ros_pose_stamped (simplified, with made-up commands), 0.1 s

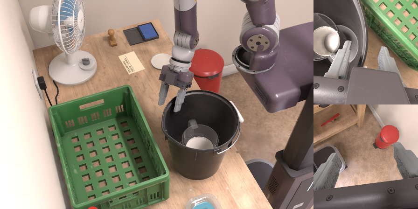R 347 -247 386, 39 48 -78, 90 -38 22, 94. L 95 449 223, -38 39 -84, 80 59 -9, 50. Camera -632 748 1182, 60 -21 -77, -35 -94 -2
right_pose: {position: {x: 0.3470, y: -0.2469, z: 0.3856}, orientation: {x: -0.768, y: -0.549, z: -0.318, w: 0.087}}
right_gripper: {position: 0.0940}
left_pose: {position: {x: 0.0955, y: 0.4492, z: 0.2233}, orientation: {x: -0.445, y: -0.849, z: -0.090, w: 0.269}}
left_gripper: {position: 0.0500}

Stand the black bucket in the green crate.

right_pose: {position: {x: 0.3470, y: -0.2466, z: 0.3856}, orientation: {x: -0.768, y: -0.549, z: -0.318, w: 0.086}}
left_pose: {position: {x: 0.0847, y: 0.4606, z: 0.2008}, orientation: {x: -0.446, y: -0.849, z: -0.092, w: 0.269}}
